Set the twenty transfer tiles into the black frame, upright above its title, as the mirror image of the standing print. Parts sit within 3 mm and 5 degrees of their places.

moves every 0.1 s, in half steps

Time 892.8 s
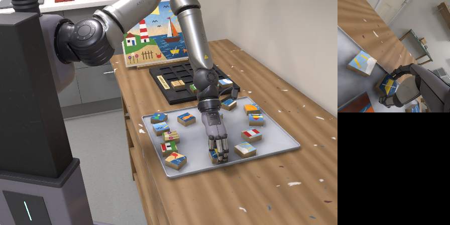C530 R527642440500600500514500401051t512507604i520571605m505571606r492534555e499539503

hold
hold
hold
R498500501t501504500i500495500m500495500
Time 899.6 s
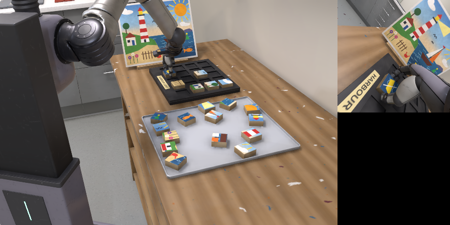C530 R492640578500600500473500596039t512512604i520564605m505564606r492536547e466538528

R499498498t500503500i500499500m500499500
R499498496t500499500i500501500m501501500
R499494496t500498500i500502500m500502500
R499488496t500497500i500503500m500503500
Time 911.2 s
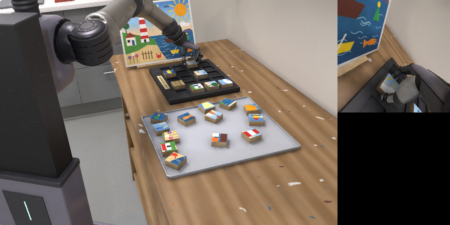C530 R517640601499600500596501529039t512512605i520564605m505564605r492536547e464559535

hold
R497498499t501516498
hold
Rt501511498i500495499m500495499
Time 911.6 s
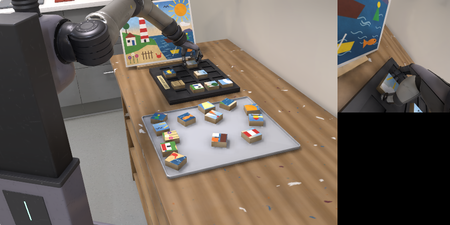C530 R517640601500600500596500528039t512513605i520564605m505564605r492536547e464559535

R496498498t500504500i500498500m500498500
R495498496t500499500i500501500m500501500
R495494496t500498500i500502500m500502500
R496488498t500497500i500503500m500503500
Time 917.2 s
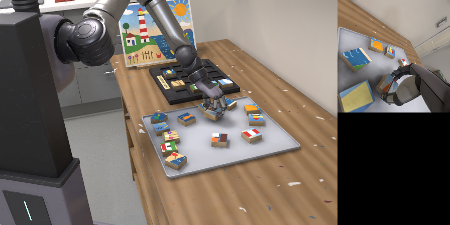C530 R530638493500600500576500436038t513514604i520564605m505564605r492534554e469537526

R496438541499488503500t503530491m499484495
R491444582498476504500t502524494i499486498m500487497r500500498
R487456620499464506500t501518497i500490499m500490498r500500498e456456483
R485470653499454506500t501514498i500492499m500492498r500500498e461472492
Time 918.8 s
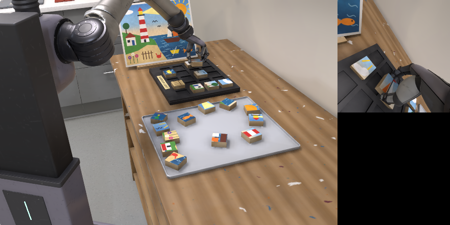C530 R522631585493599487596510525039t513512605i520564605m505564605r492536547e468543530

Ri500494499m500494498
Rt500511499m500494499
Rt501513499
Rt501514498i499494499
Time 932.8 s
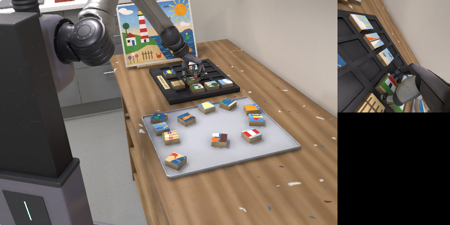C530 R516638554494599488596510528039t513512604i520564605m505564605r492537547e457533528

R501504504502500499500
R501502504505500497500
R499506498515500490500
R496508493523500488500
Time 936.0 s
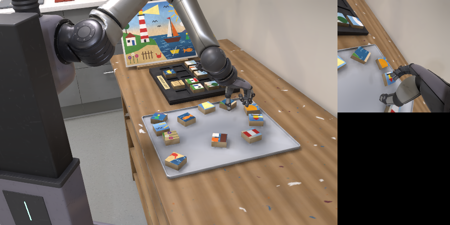C530 R548629479500600501591500541046t513510605i520568605m506569605r492534555e491532507

R549520373498494501500
R538526404
R523524437
R511516469499498498500
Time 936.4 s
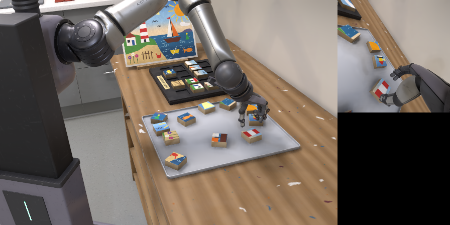C530 R555633464499600500590501543046t513510605i520568605m506569605r492534555e502539496

hold
hold
hold
hold
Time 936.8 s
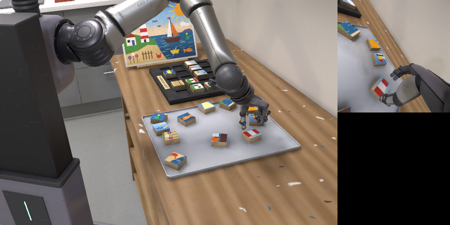C530 R555634463500600500590500543046t513510605i520568605m506569605r492534555e504540495

hold
hold
R499498503
hold
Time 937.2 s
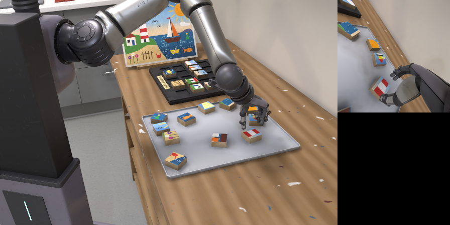C530 R555634463500600500590500543046t513510605i520568605m506569605r492534555e504540495

R499498503
hold
hold
R498516501t500498500i500503500m500502500
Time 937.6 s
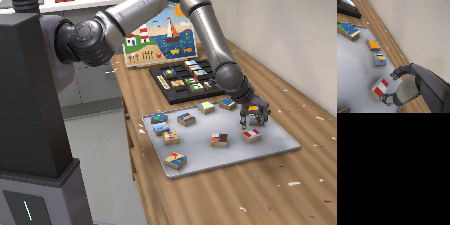C530 R555634463500600500590500543046t513510605i520568605m506569605r492534555e503540495

R499532503500502500500
R499542503
R498538501
R498528501
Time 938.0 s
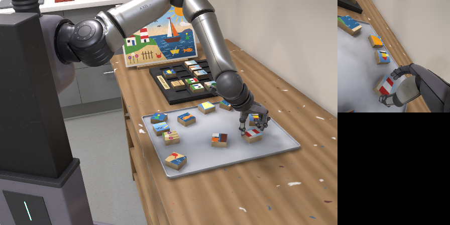C530 R555640463500600500591500542050t513508605i520571605m506571605r492534555e505543493

R498518501
hold
R497504499
hold
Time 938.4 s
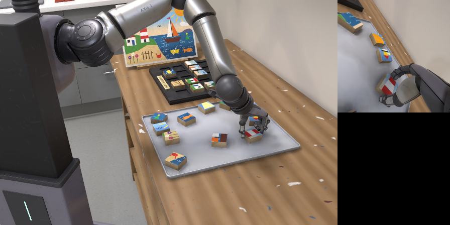C530 R555642463500600500591500542050t513508605i520571605m506571605r492534555e506544493

hold
hold
R498500501t500504500i500495500m500496500
R498502501t500505500m500495500
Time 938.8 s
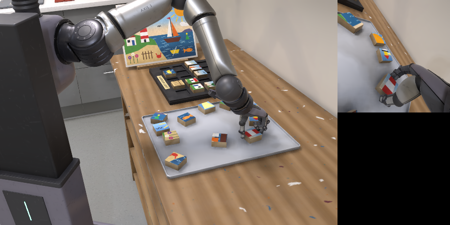C530 R555642463500600500591500542046t513510605i520569605m506569605r492534555e506544493

Rt500505500i500495500m500495500
Rt500504500i500496500m500496500
R498494501t501516497i499493499m499493498r500500499
R498488501t503532491i499485497m499485495r500500497
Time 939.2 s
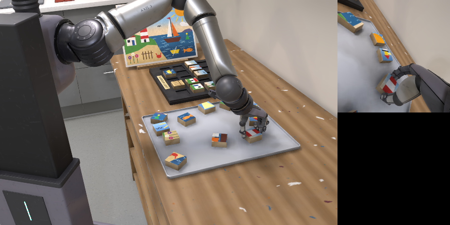C530 R555642464500600500591500542039t513513604i520565605m505565605r492534555e506544493

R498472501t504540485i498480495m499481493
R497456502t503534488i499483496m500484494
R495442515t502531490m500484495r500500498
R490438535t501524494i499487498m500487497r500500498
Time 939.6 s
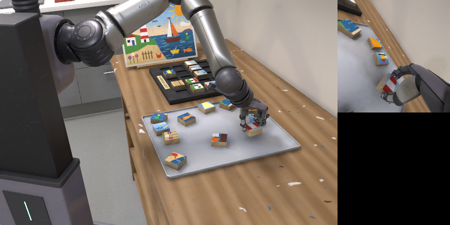C530 R555636465500600500591500542038t513514604i520565605m506565605r492534552e504541495

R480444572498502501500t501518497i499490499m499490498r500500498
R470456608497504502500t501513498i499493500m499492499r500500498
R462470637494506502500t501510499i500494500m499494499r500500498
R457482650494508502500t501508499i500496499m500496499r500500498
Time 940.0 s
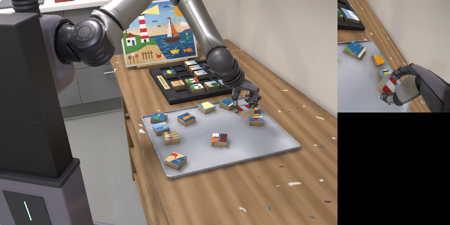C530 R550629482499600498592502540040t512513605i520565606m505565606r492534549e494534505

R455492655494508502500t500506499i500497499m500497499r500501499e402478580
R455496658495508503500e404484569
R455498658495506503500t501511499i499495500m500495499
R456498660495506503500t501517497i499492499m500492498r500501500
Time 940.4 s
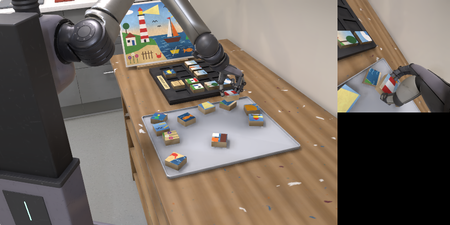C530 R544628504498600495593504536040t512512604i520565605m505565605r492535548e478530517

R455498658495506503500t502523495i499489498m500489497
R455498658495508503500t502522495r499501499
R456500660494508502500t501520496i499490498m499490497
R458500659494508502500t501518497i499491499m499491498
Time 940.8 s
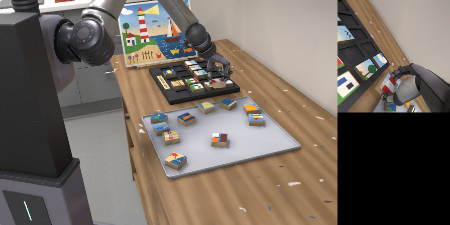C530 R537629529495600492594507532039t513513604i520564605m506565605r491536548e471526518

R459500653494506502500t501517497i499492499m499492498
R459502643497506502500t501515497i499493499m500493498r500500499
R467508614497506502500t501513498m500493499
R474514581i500494499m500494499
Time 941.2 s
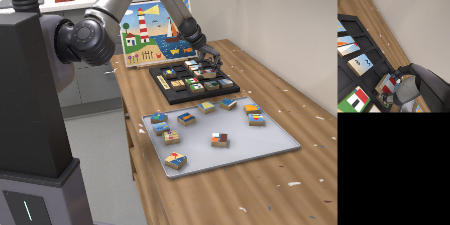C530 R531630555494599489595509528039t512513604i519565605m505565605r491536547e477527515

R484514546
Ri500493499
hold
hold
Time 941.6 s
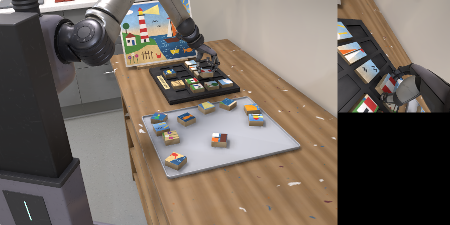C530 R530632559494599488596510528039t512513604i520565605m505565605r491536547e478530517

hold
hold
hold
R498496497
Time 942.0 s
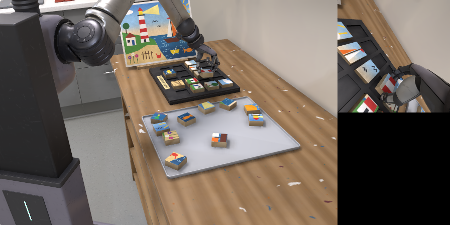C530 R530632559494599488596509528039t512513604i520565605m505565605r491536547e478530517

hold
R498496497
hold
hold
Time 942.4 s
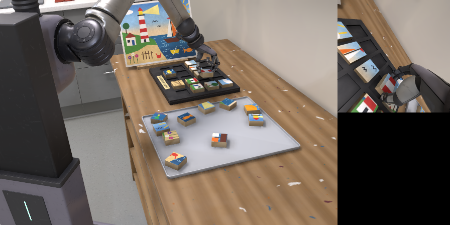C530 R530632558494599488596509528039t512513604i520565605m505565605r491536547e478530517

hold
R497516499499500498500
R497532499496500498500e502526518
R497538499
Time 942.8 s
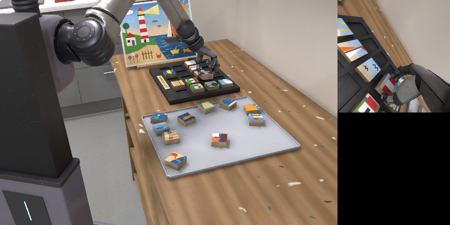C530 R529635558494599487596509528039t512513604i520565605m505565605r491536547e477532519

R498532501
R500520500
R501510502502500499500
R501502504503500498500
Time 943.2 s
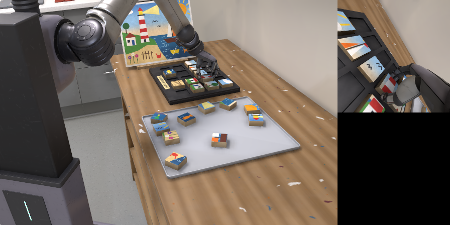C530 R530638559495599487596509528039t513513604i520565605m505565605r491536547e478535521

R502502506507500496500
R500508500515500490500
R497510495523500488500
R496508493520500490500
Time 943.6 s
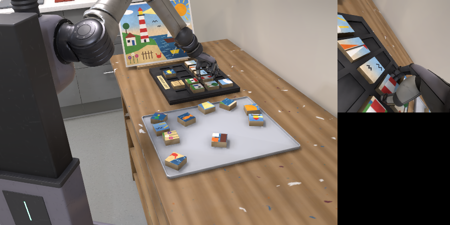C530 R530639559500600495596502528039t512511604i520563605m505563605r491536547e471537525

Rt502517497i499495499
Rt502518497i499494499m500494499
R499504498t502518497
Ri499493499
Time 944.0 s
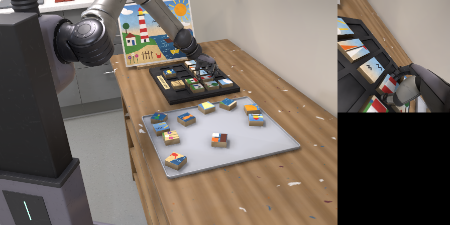C530 R530639559501600499596499528039t512512604i520564605m505564605r491536547e463539529

Rm500493498
R499500498
R498490497t502518497
R499482496504500507500t502519497i499492499
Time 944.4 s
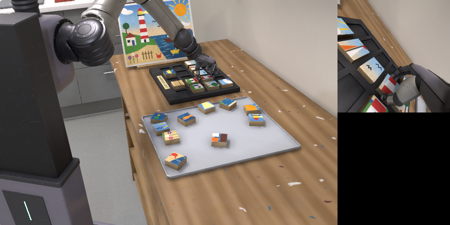C530 R530639559501600499596500528039t512512604i519564605m506564605r491536547e463539529

R501478494510500520500
R501478494514498525500
R501486497512498518500
R497492499t501517497
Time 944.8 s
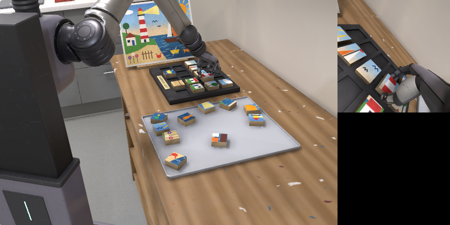C530 R530636558491599504595508529039t513513604i519564605m506565605r491536547e474532521

hold
R496496501501500502500t501516498i500492499m500493499
Rt501515498
Ri500493499
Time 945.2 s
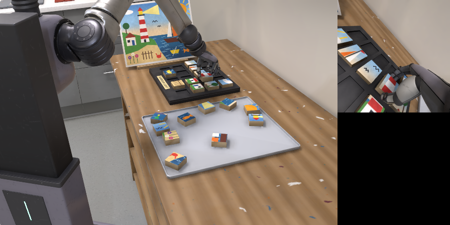C530 R530636558489599506595509529039t513513605i520565605m506565606r491536547e476532520

Rt501514498i499493499
Rt500513498i499494499m500494498
R497508499508500502500t500512498
R501516497515502505500
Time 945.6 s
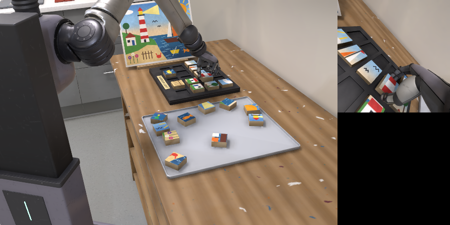C530 R530637558488599508595509529039t512513605i520565605m506565605r491536547e475532520

R502516496m500494499
R502510496t501515498i499493499
R504504495502500499500t502517497m500493499
R504502495498500494500i499492499
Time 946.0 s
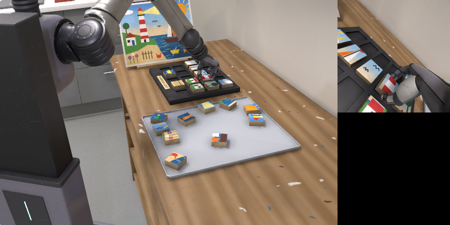C530 R530639558487598512595509529039t513513605i519564605m506564606r491536547e473535523

R501504497493500485500t501516497
R496508501488502477500i499493499
R494508502489502479500t499515497i500494499m499495498
Rt499515498i500495499m499495499
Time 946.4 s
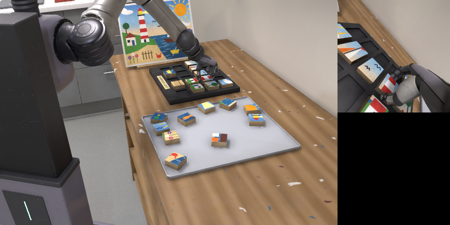C530 R530640558497600507596501528039t513512604i520564605m506564605r491536547e464540530

hold
Rt500516497i499494499
Rt500517497m500494498
hold
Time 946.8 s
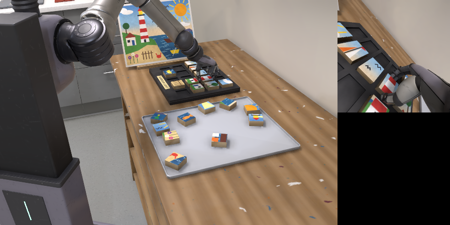C530 R530640558498600506596500528039t513512604i519564605m506564605r491536547e461542531

Rt500508499i500497499m500497499
R498500497t500499500i501500500m500500501
R496498498t500498500i500501500m500502500
R494494499t500498500i500503500m500503500
